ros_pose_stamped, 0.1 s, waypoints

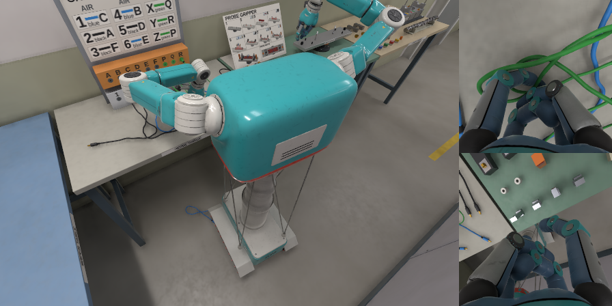R 401 -404 1118, 19 7 -98, -92 -33 -20, 0, tips 0 18 96, 15 0 123, 0 -16 67, -15 0 123. L 460 149 871, 24 16 -96, 79 54 29, 0, tips 0 -18 96, 6 0 119, 0 16 67, -5 0 118. Base. Camera -424 404 1597, 55 -29 -78, -45 -89 1
right_pose: {position: {x: 0.4005, y: -0.4045, z: 1.1176}, orientation: {x: -0.813, y: 0.573, z: -0.058, w: 0.083}}
right_gripper: {position: 0.0000}
right_thumb: {thumb_x: 0.0000, thumb_y: 0.0180, thumb_z: 0.0955}
right_index: {index_x: 0.0154, index_y: 0.0000, index_z: 0.1230}
right_middle: {middle_x: 0.0000, middle_y: -0.0163, middle_z: 0.0667}
right_ring: {ring_x: -0.0154, ring_y: 0.0000, ring_z: 0.1230}
left_pose: {position: {x: 0.4597, y: 0.1490, z: 0.8706}, orientation: {x: 0.463, y: 0.874, z: 0.130, w: 0.071}}
left_gripper: {position: 0.0000}
left_thumb: {thumb_x: 0.0000, thumb_y: -0.0183, thumb_z: 0.0955}
left_index: {index_x: 0.0060, index_y: 0.0000, index_z: 0.1186}
left_middle: {middle_x: 0.0000, middle_y: 0.0157, middle_z: 0.0671}
left_ring: {ring_x: -0.0053, ring_y: 0.0000, ring_z: 0.1183}
base: {forward: 0.0000, left: 0.0000, turn_left: 0.000}

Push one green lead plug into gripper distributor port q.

right_pose: {position: {x: 0.4005, y: -0.4042, z: 1.1172}, orientation: {x: -0.813, y: 0.573, z: -0.058, w: 0.083}}
right_thumb: {thumb_x: 0.0000, thumb_y: 0.0229, thumb_z: 0.0837}
right_index: {index_x: 0.0153, index_y: 0.0000, index_z: 0.1230}
right_middle: {middle_x: 0.0000, middle_y: -0.0160, middle_z: 0.0754}
right_ring: {ring_x: -0.0153, ring_y: 0.0000, ring_z: 0.1230}
left_pose: {position: {x: 0.4660, y: 0.1524, z: 0.9139}, orientation: {x: 0.506, y: 0.851, z: 0.119, w: 0.070}}
left_thumb: {thumb_x: 0.0000, thumb_y: -0.0238, thumb_z: 0.0848}
left_index: {index_x: -0.0060, index_y: 0.0000, index_z: 0.1107}
left_middle: {middle_x: 0.0000, middle_y: 0.0166, middle_z: 0.0759}
left_ring: {ring_x: 0.0066, ring_y: 0.0000, ring_z: 0.1111}
base: {forward: 0.0001, left: 0.0000, turn_left: 0.001}
